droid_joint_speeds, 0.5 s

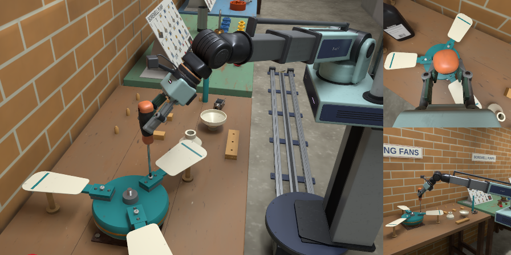R joints -50 101 130 135 -16 -60 -156, 643 625 1155, 61 35 -71, 49 -87 -1, 36. Torso joints 683. Base. Camera 449 1321 1601, 11 -83 -54, -99 -14 2

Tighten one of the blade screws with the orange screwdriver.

[0.06, 0.07, 0.074, 0.074, 0.29, -0.72, -0.15, 0.68, 0.000, 0.000, 0.000, 0.000]
